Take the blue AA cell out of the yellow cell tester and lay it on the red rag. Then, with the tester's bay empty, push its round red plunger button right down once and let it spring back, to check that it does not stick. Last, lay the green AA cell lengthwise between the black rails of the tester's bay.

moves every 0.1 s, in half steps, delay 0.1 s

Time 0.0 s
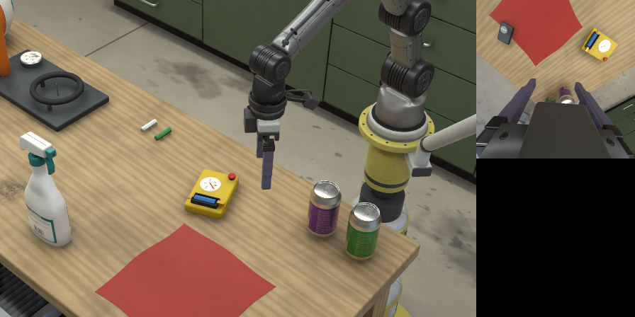C540 R519747532500600500492500600080e569660580

hold
R496504504
R490510510500502500500
R480522522500506500500
R467534535500510500500
R456546547500514500500
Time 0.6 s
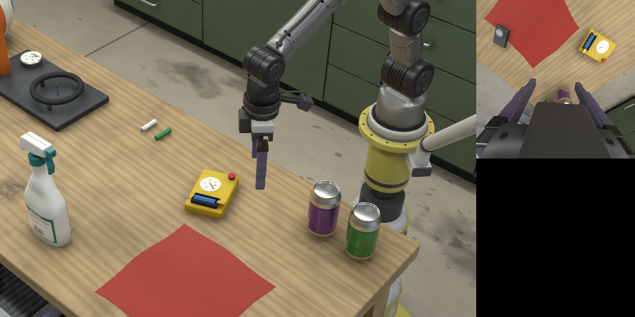C540 R516750536500600500495500600080e568660580

R450554554500516500460
R448558559500518500460
R447560560500520500460
R447560557501520501467
R448562556501520501500
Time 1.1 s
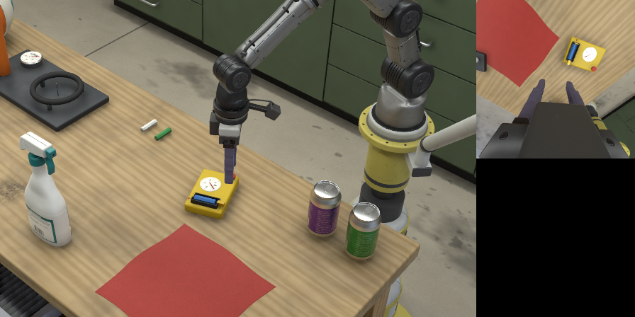C540 R502766551501600500512500599036e558665583

R452566551500520500500
R458570545500518500500
R470566532501516501500
R482558519500514503500
R492546509500510503500
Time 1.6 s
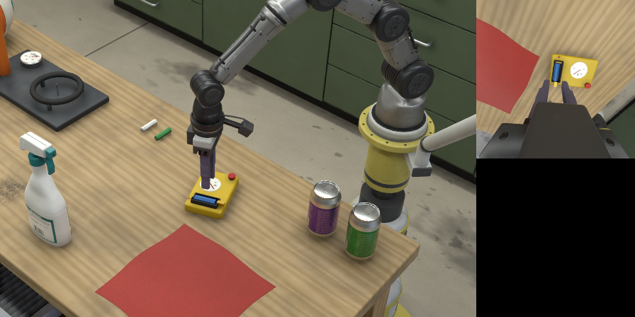C540 R491784563501600500528500596024e544675585

R497532503500506500500
R499516499
hold
hold
R500502500500500500496
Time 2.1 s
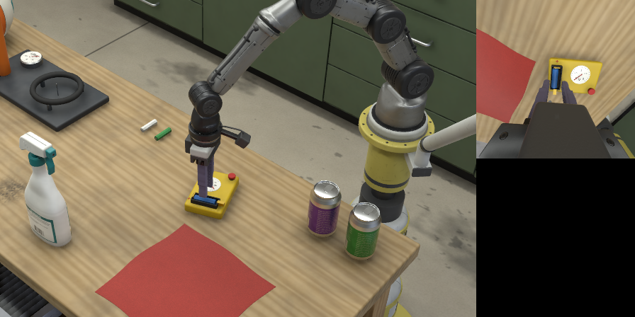C540 R491790564500600500532500595024e541679585

R501512499
R500522497500498500500
R500526497
R499526499
R499518499
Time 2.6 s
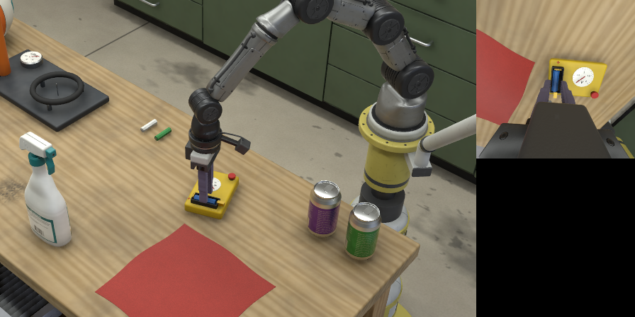C540 R491794563500600500531500595020e539681584

R500512500
hold
hold
R500506500500500500480
hold
hold
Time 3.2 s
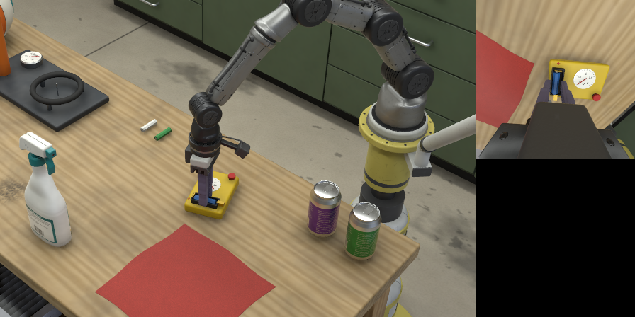C540 R490796563500600500531500595013e538682583

hold
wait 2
R503494500
R503484500
R500478500
R499478501
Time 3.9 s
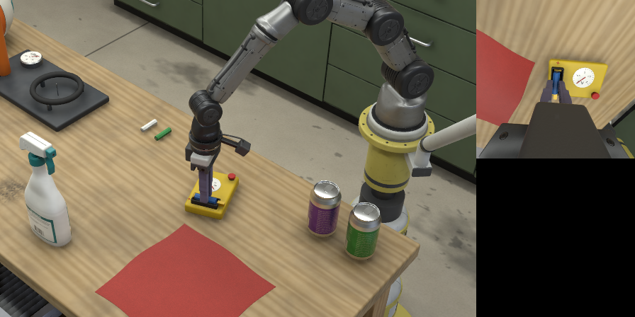C540 R491794563500600500531500595012e539681584

R499484501
hold
hold
hold
R501490499
R500478494
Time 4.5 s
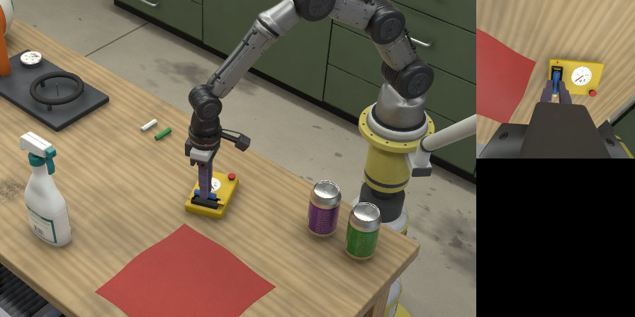C540 R491791563500600500532500595012e540680584

R493470475500496500500
R487470452500490500500
R483480430500486500500
R480492413500482500500
R477500405500480500500
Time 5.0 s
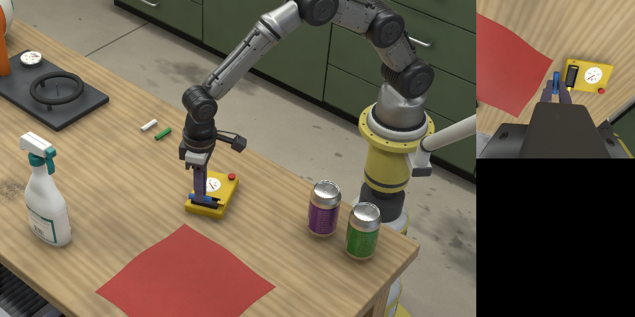C540 R488785551500600500524500597012e541680580

R477506407500480500500
R480522419500480500500
R483540433499482501500
R488554457497488500500
R493558478497492500500
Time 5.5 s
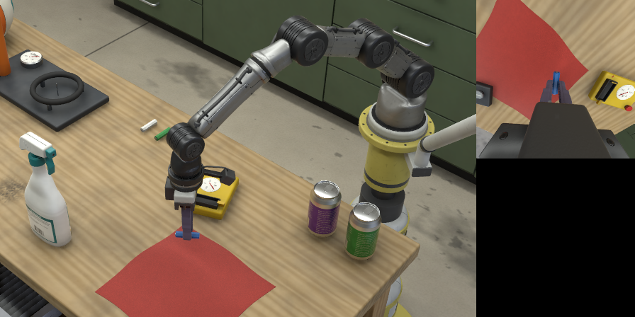C540 R482791529500600500506500600012e536693566

R497552492
R499542499500498500500
R500528500
R500516500500500500511
R500506500
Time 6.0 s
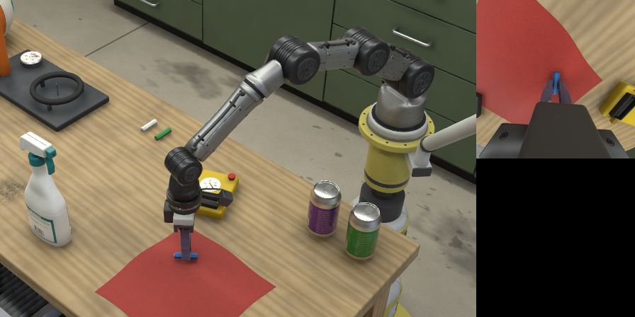C540 R482802527500600500503500600012e533702563

hold
hold
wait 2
R500488500
R501472501
R503450506
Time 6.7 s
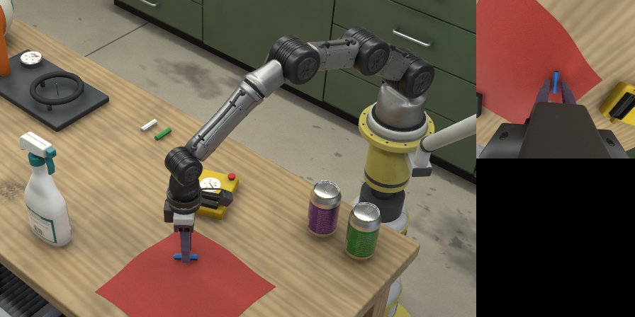C540 R482801527500600500503500600023e533702563

R505434515500498500477
R514436540500492500500
R527450568500490500500
R536472585500486500500
R539492593500482500500
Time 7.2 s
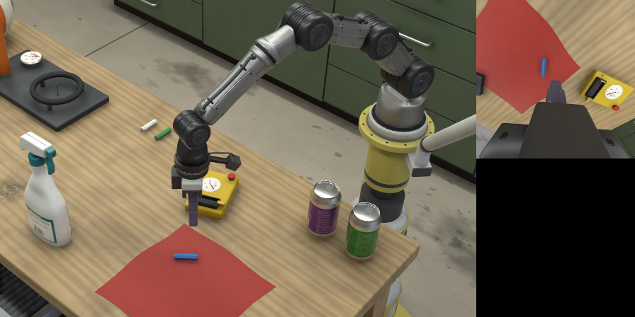C540 R486786539500600499497501600000e538688570

R540500595503480500500
R539500596503478500500
R539500596501478499500
R539500593500478500500
R537502592500478500500
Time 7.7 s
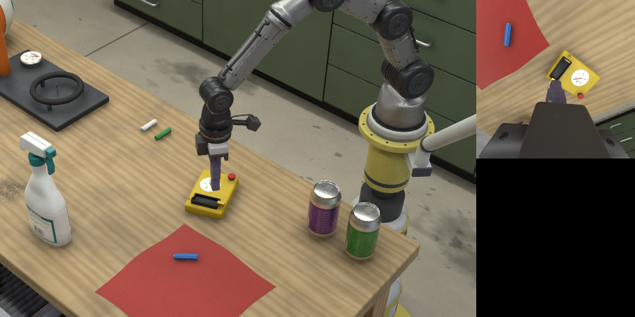C540 R497786565500600500477500597000e546675585

R536506588501480499500
R530516571501482499500
R520526549501486499500
R511528526503492500500
R503524508501494501500
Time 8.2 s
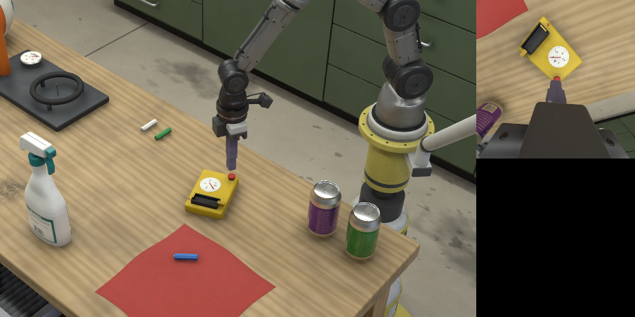C540 R505790584500600500462500592000e549671596

hold
R500504500
hold
hold
R500508500
R501518499
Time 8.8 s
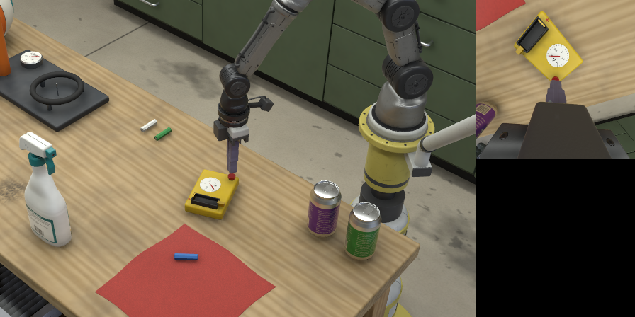C540 R505793584500600500460500592000e548672595

R501522499
R500520500
R500516500
R500510500
R500506500
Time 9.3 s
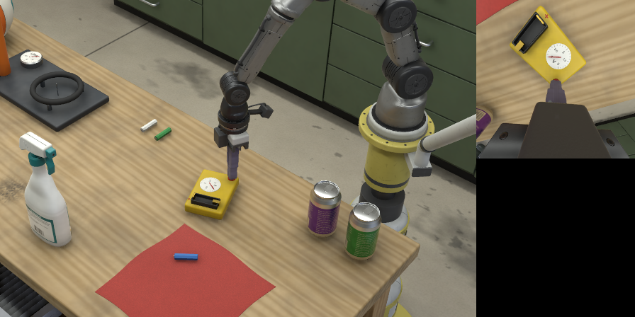C540 R505797584500600500460500592000e546675595

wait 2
R499492501
R496478504
R477466522500498500500
R456462547500496500526
R439474566500492500500
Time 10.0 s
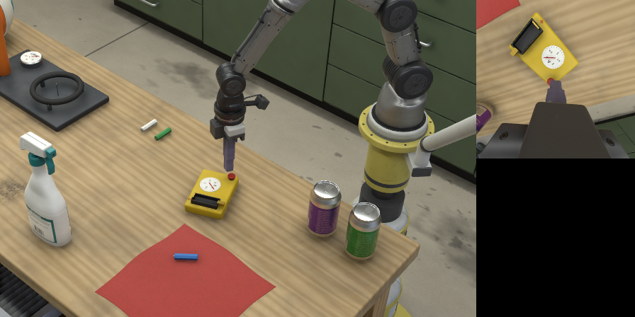C540 R502792588500600500459500591000e547673597

R429492576500486500500
R424500579500480500500
R422500581500476500500
R424500582501474501500
R425500581501474501500
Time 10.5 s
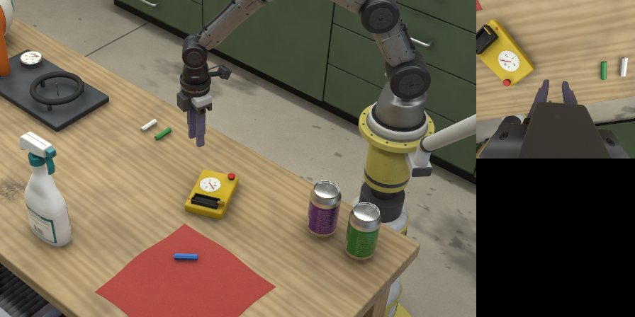C540 R482790609500600499444501583026e537678608

R427502579501474501500
R429508576501474501500
R443522559501478501500
R459534541500482500500
R480534522500488500500
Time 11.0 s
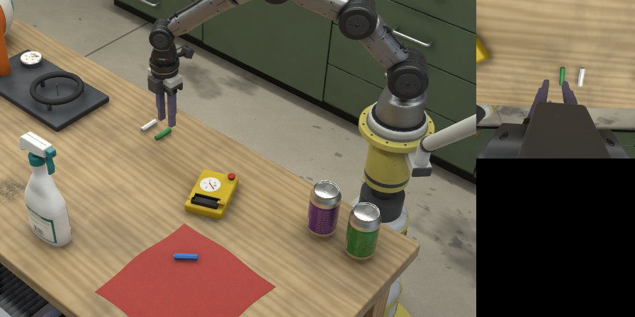C540 R464793628500600500426500568026e526690619

R493526507501492501500
R500514500
R501506499
hold
hold
R499508499500502500496
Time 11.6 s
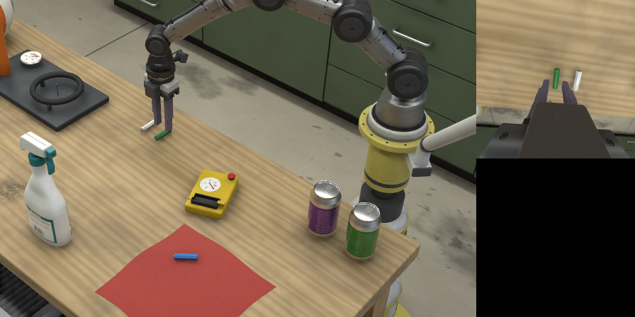C540 R462798630500600500423500564026e523696621

R499518499
R499522499
R497520500
R499516499
R500510500
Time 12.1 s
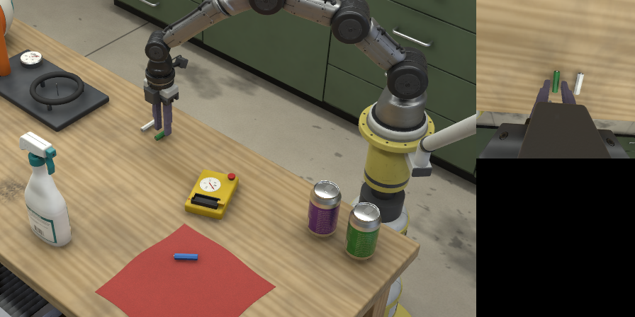C540 R462802630500600500424500565022e522698621

hold
hold
R500500500
hold
R500500500500500500478
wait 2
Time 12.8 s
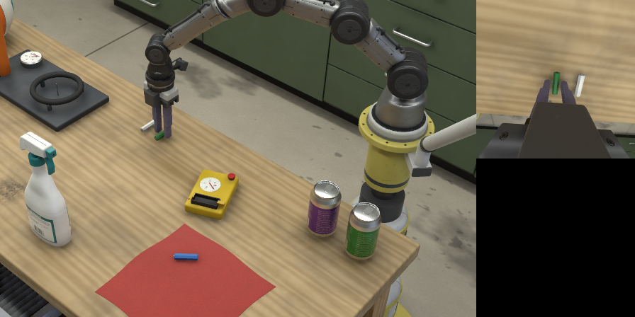C540 R462803630500600500424500565020e521699621

hold
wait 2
R500488500
R500472500500502500500
R501450496500506500500
R505434488500512500500
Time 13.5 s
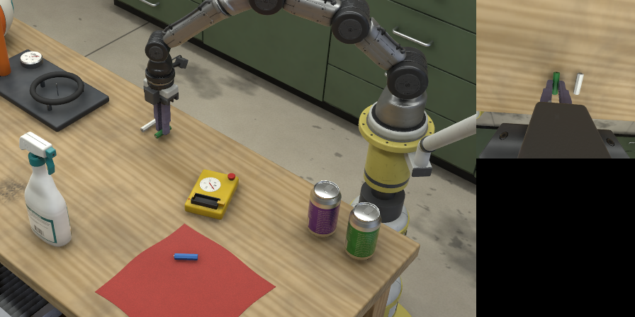C540 R462800630500600500424500565012e522697621

R513436468500522500500
R522450450499532499500
R530470435499536499500
R533488427500536500500
R534498422500536500500
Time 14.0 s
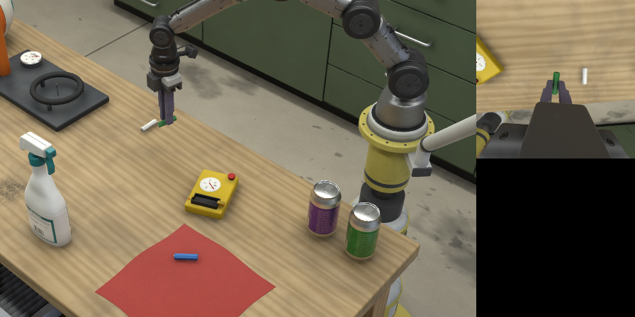C540 R466786619500600500441500581012e529686615

R534500422499536499500
R532500424499534499500
R532500424500534500500
R532500424500536500500
R532500424499536499500
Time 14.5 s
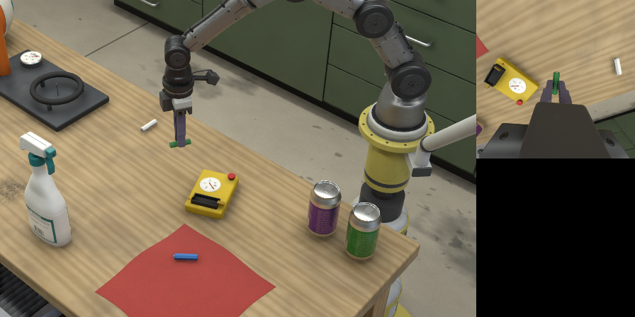C540 R475786598500600500471500596012e534680603

R534500422499536499500
R534500422500536500500
R532500424500536500500
R531502425500536500500
R530508432499536499500
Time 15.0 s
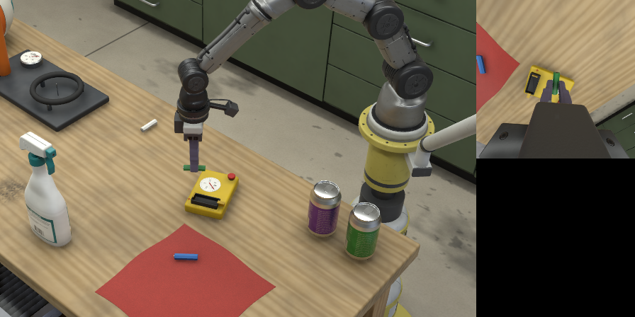C540 R485786577500600501505499600012e540678592

R523514445497534500500
R514520467499530501500
R507520487500522500500
R500512497499512499500
R499504499
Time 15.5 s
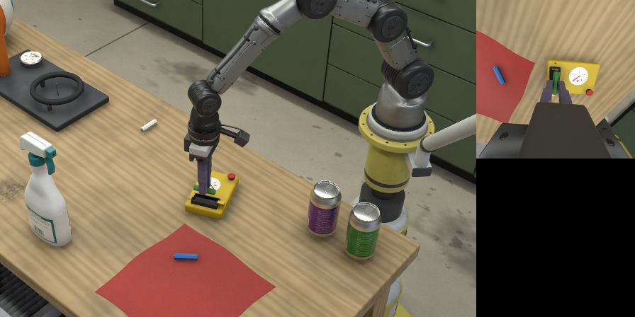C540 R490790565500600500533500594012e541679585

R500500500500500500500
hold
R500500500
R503506497500496500500
R505514494500494500500
R504520496500494500500
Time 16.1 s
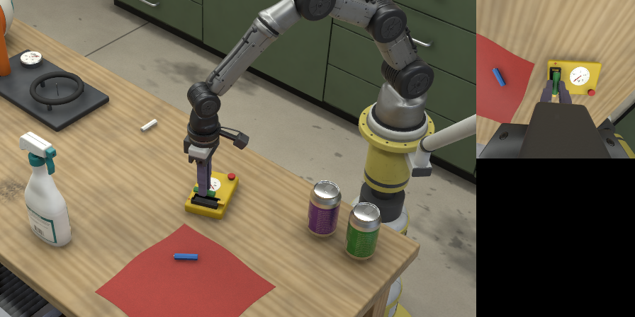C540 R490791564500600500534500594012e541680585

R501522499500496500500
R500522500
R500520500500498500500
R501518501
R501514501
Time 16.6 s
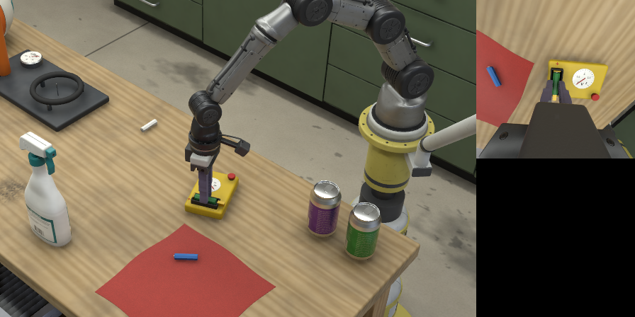C540 R490796564500600500530500595012e539682584

hold
hold
R501506501
R501500501500500500510
R501498501500500500507
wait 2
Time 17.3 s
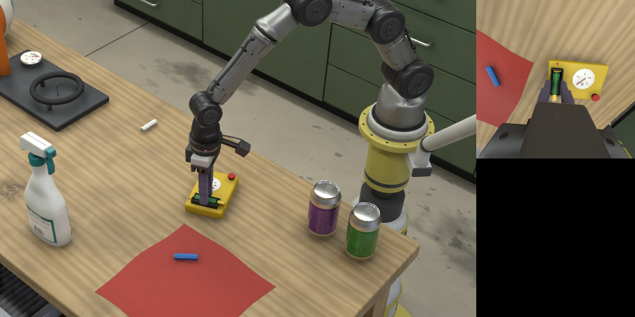C540 R491796564500600500530500595019e539682584

R500498500
R500488500
R500472500500500500540
R500446500500500500540
R500428500500500500540
R499424499500500500540
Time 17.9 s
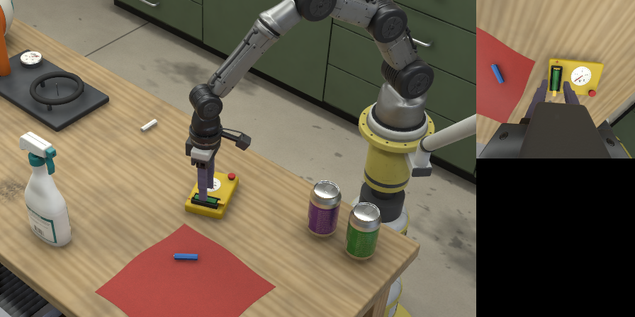C540 R491787564500600500530500595045e543677586

R500434500501500499527
R500452500
R500470500500500500500
R500486500
hold
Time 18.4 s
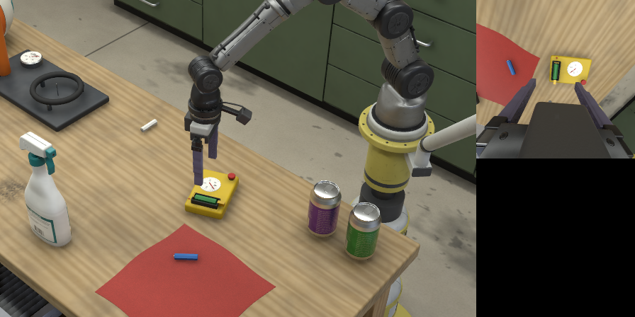C540 R491774564500600500530500595080e547672587

hold
hold
hold
hold
hold
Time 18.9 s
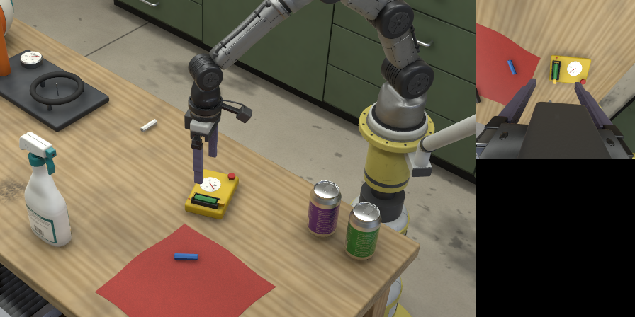C540 R491773564500600500530500595080e548672587

hold
hold
hold
hold
hold
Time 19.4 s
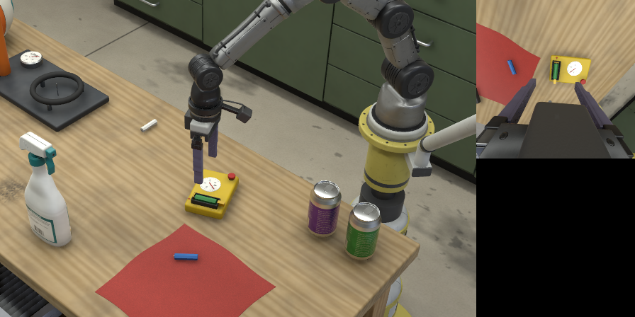C540 R491773564500600500530500595080e548672587

done
